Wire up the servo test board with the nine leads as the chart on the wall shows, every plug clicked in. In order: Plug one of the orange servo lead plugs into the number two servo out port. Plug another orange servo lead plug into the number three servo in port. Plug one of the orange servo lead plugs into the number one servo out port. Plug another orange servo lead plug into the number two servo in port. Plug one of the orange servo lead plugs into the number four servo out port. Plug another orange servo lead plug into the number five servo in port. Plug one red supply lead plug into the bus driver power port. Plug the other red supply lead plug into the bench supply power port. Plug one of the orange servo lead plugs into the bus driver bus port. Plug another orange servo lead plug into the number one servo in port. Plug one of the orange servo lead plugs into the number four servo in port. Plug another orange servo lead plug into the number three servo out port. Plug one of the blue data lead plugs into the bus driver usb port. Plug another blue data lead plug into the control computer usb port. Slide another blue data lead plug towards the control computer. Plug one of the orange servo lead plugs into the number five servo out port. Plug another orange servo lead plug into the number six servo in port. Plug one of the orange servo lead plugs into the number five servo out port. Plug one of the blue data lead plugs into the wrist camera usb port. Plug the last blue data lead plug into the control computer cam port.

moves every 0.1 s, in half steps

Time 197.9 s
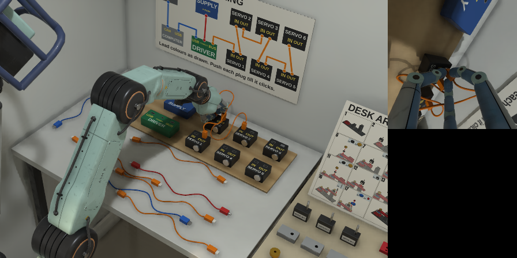C540 R531771600537575555544434561015t500478646i512495643m489497642e464689500

R504514500
R504518500
R503522499
R502526501
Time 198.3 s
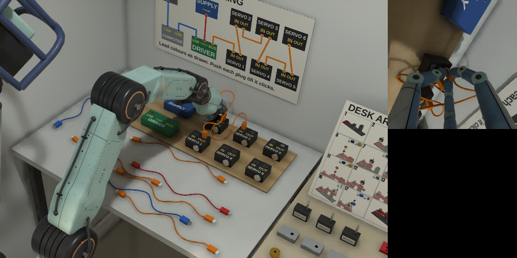C540 R532771599537575555544434561015t500478646i512495643m489497642e464689500

hold
hold
R502520501498500503500
R501518503500500504500
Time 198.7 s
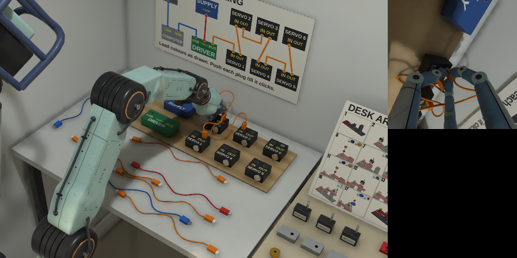C540 R531771599537575555544434561015t500478646i513495643m489498642e464689500

R502516504500500507500
R502516504502500508500
R502518504502498504500
R501518503503498499500
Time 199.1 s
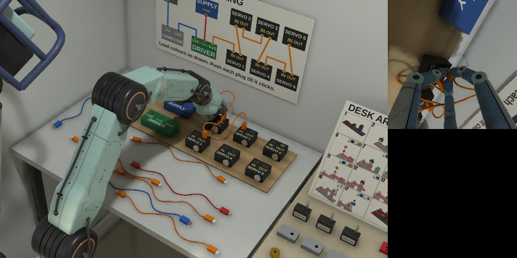C540 R532771600535575557546434560015t500478646i513495643m489497642e465690500

R501520503
R500522504
hold
hold
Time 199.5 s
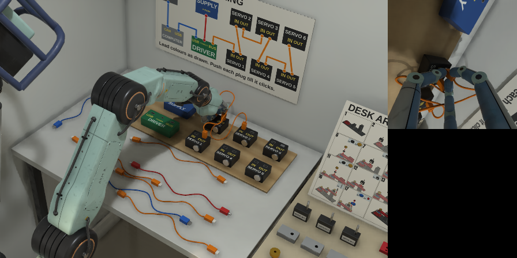C540 R532771600535574557545433559015t500478646i513495643m489497642e465689500

R500518504495500504500
R502514504490500505500
R501514505485498505500
R500516504485498505500
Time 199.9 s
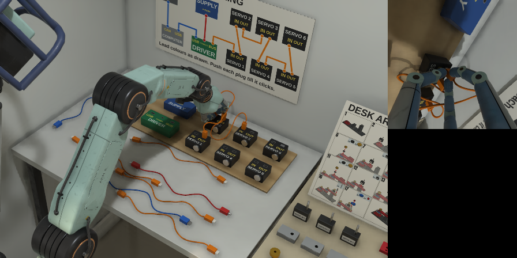C540 R532771600534578552546438564015t500478646i512495643m489497642e465690501

R501516503487500506500
R501518503487500506500
R501522503490500505500
R501524503
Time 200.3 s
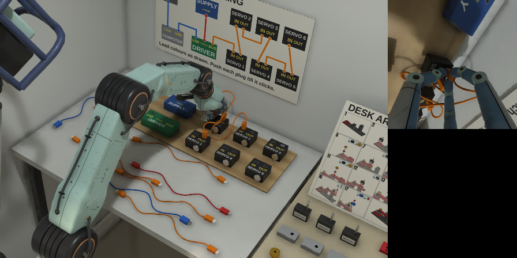C540 R532771600532583546548444567015t500478646i513495643m489497642e466692503

R502526501
R502524501
hold
hold
R502518501495498504500
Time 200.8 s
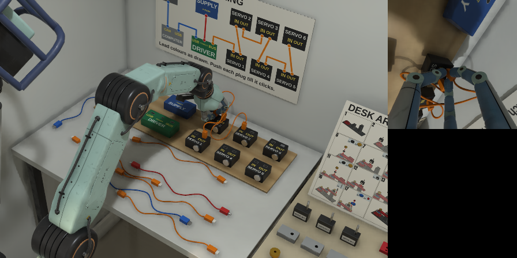C540 R532772600532583546548444567015t500478646i513495643m489497642e466692503

R502514501490498505500
R502514504486500508500
R502514504485500509500
R502516501485500509500
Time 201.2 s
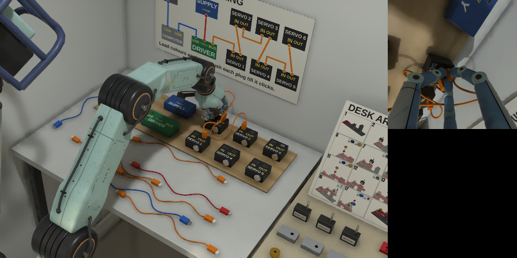C540 R532771600528587539550451572015t500478646i513495643m489497642e468695506

R502518501488500509500
R502522501491500506500
R502524501
R500526500
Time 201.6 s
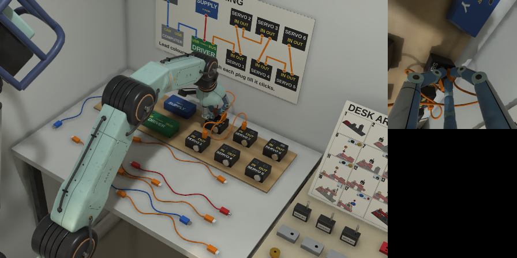C540 R532772600526590535551457574015t500478646i513495643m489497641e469697508

hold
hold
hold
R502520501495498501500
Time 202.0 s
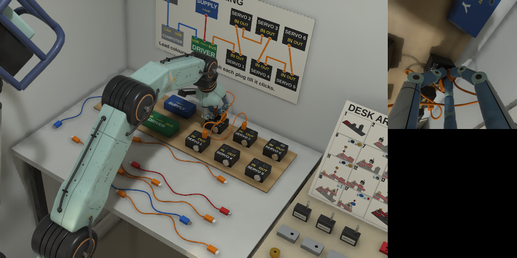C540 R532772600526590535551457574015t500478646i513495643m489497641e469697508

R502518501490498496500
R500518500490498494500
R500518500491498495500
R501522498
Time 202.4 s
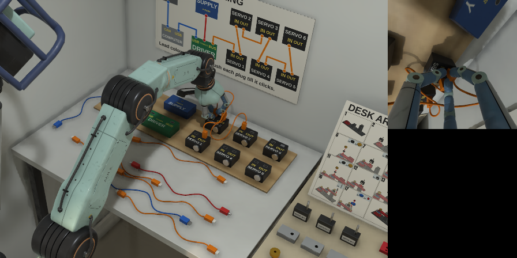C540 R532772600530591530548459577015t500478646i513495643m489497641e468698510

R502524497496500500500
R504524498
R503524499
hold
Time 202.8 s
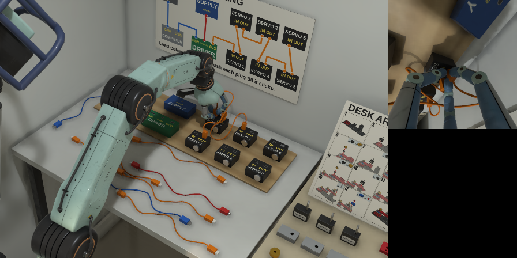C540 R532772600531591529548459577015t500478646i513495643m489497641e468698510

hold
R504518498
R504514498
R504514498
hold
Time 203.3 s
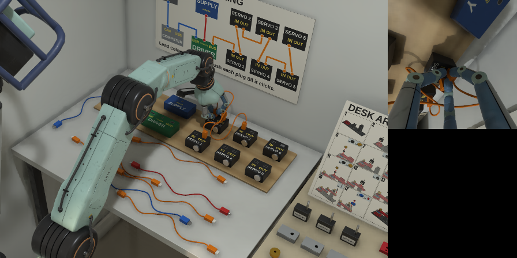C540 R532772600530591529548459578015t500478646i513495643m489497641e468698510

R504516498
R504520498
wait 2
R504512498t500503501i505513504m491511506
R504506498i508517505m489514507
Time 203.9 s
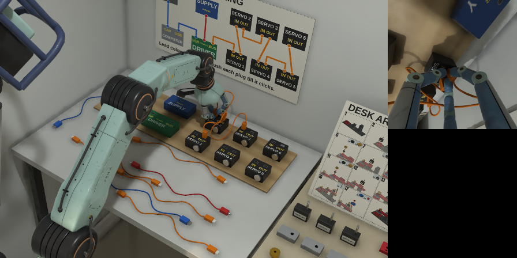C540 R532772600530591529548459578015t500479646i513497643m488498642e468698510

R503506499t500502500i508518504m488515506
R502504501i506513503m490514505
R500502500i500502500m491513504
R499500497i497497499m492511503
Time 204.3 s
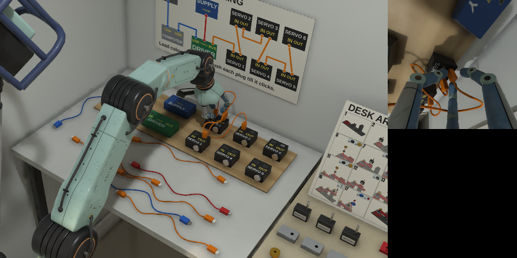C540 R532772600530591528548460578030t500481647i520514648m480514648e468698510

R496498495i496495499m500501500
R490494494m504494498
R484490488m505492498
R480484483m504493498
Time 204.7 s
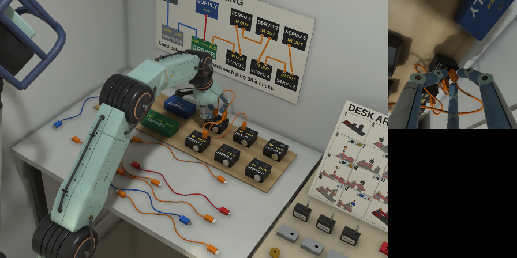C540 R530771598530591528548460578025t500481646i517510647m481513647e467696508

R481468481499504502500
R486456484498510503500
R491452480497520505500m501500500
R493454477494528506500
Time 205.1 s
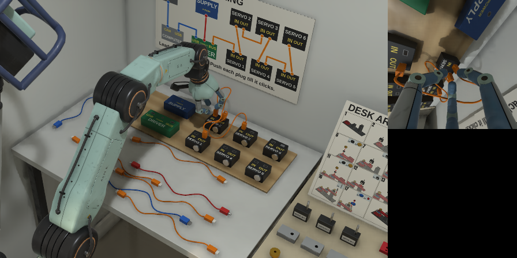C540 R526763594530592525555462574022t500481646i516510647m483509646e464692505

R496456472493532507500
R498462466495534509500
R502470459495534509500
R504474455495536509500
